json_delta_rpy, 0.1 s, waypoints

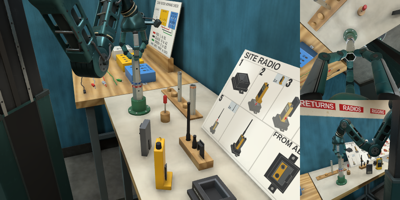R 98 408 231, -2 0 -100, -46 -89 1, 21, tips 0 -17 152, 17 10 152, -16 9 152. Base. Camera 514 -451 482, -36 84 -42, 93 37 -5

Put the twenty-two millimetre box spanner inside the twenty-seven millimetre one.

{"arm": {"position": {"x": 0.0, "y": 0.0, "z": -60.0}, "rotation": {"roll": -0.1, "pitch": 0.0, "yaw": 0.0}, "grip": 0.05, "thumb": {"thumb_x": 0.0, "thumb_y": 15.7, "thumb_z": -7.9}, "index": {"index_x": -17.8, "index_y": -10.9, "index_z": -9.9}, "middle": {"middle_x": 18.9, "middle_y": -10.9, "middle_z": -10.9}}, "base": {"forward": -0.2, "left": 0.0, "turn_left": 0.0}}
